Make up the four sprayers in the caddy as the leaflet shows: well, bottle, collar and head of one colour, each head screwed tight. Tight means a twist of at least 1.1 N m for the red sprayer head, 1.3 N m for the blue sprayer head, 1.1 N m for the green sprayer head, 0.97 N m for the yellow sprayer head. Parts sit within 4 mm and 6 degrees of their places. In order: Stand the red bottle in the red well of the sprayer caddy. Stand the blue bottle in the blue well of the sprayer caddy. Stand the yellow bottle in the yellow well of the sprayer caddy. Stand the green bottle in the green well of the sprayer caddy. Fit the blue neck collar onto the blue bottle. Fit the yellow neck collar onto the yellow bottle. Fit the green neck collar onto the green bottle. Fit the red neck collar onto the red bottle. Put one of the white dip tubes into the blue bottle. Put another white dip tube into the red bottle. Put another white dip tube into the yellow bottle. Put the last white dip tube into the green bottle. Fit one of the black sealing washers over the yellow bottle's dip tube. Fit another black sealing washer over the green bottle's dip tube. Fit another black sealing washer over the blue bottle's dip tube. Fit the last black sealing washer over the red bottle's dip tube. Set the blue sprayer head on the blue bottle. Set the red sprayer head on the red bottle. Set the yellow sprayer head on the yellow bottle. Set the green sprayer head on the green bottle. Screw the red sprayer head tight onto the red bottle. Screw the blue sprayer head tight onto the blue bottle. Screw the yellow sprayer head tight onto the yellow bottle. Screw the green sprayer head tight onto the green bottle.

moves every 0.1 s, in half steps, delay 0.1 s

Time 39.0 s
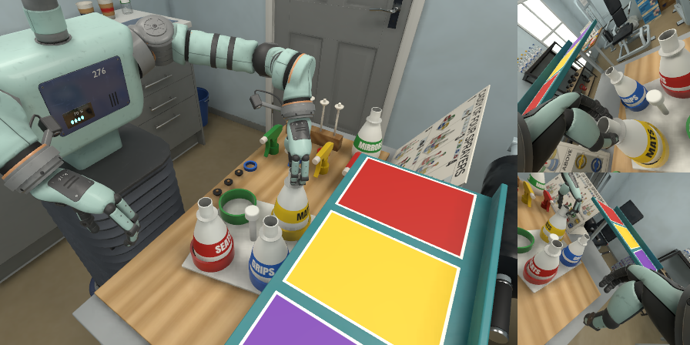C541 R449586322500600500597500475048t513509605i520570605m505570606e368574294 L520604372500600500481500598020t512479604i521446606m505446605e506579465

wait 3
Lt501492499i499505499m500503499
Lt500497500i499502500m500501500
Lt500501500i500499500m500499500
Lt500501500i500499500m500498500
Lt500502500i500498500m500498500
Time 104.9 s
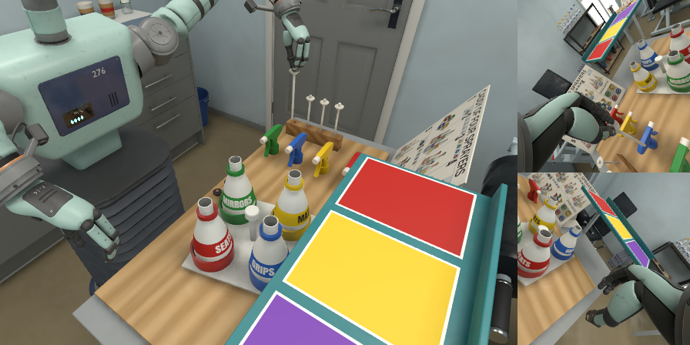C541 R445587316500600500594500467039t513514605i520564605m505565606e353546297 L522573438499600501442499581000t513468604i520454606m506459605e473537522

L484466403499508498500
L480468401499508498500m500499500
L477470400500508500500
L478472402500508500500
L478474402499508498500
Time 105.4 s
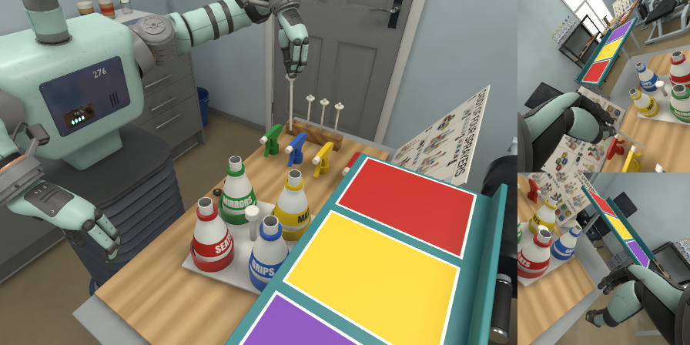C541 R445587316500600500594500467039t513514605i520564605m505565606e353546297 L518564410500600500448499586000t513467604i520454606m505458605e498553499

L479476403499508498500
L482478404497508499500
L481478402497508499500
L481480402497508499500
L481482402497508499500
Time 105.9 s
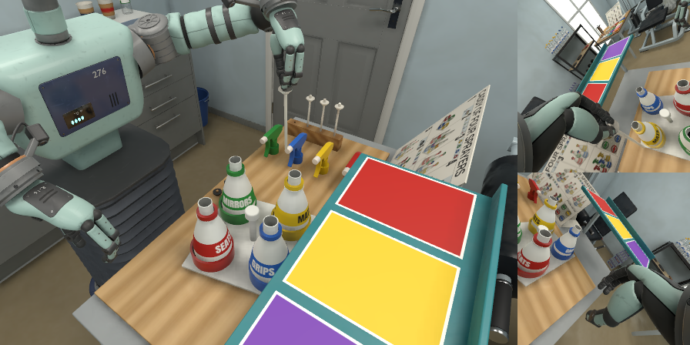C541 R445587316500600500594500467039t513514605i520564605m505565606e353545297 L513558382500600501455499589000t513467604i520453606m505458605e506550471

L482486404499508498500e491500400
R498496501 L484488403499508498500
L484492403497508499500
L483498406497508499500
L485508416497506499500t500496499
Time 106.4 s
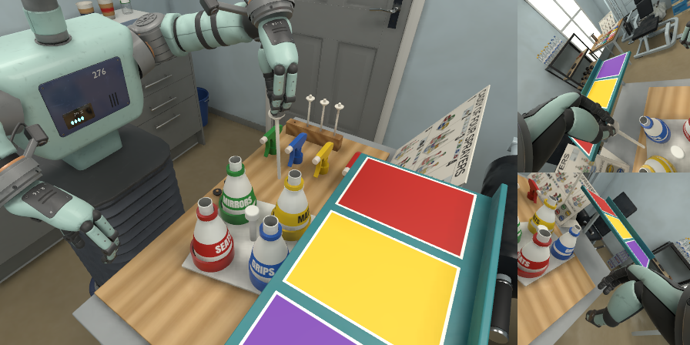C541 R445587315500600500594500467039t513514605i520564605m505565606e353545297 L508555354500600501462499593000t513467604i520453606m505458605e502547443

L489516433497504499500
L495522460
L500524486
L502514499
L502502503497500499500
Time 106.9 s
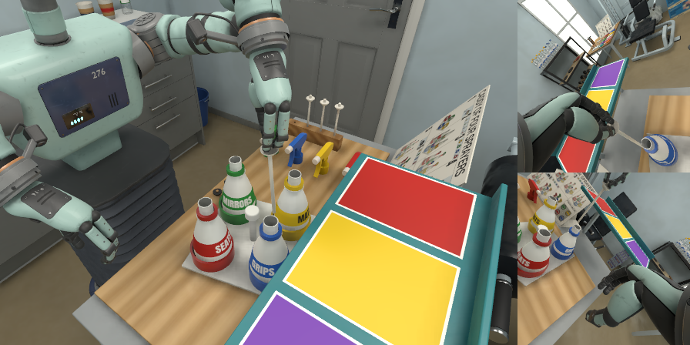C541 R444587315500600500594500467039t513514605i520564605m505565606e353545297 L505560341500600501464499593000t513467604i520453606m505458605e496549429

hold
L501498504
hold
hold
hold
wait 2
